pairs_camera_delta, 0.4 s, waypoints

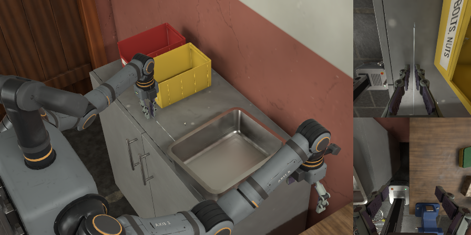R 343 211 1467, 8 73 68, 52 55 -65, 106. L -98 -17 2032, 8 73 68, 83 -42 35, 12. Camera 1382, -8 -73 -68

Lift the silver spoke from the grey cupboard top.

R: position x=+0 y=-1 z=+0 rotation rx=+0.1 ry=+0.0 rz=-0.1 | L: position x=-48 y=+41 z=-36 rotation rx=-2.5 ry=-19.4 rz=-18.2 grip=+1
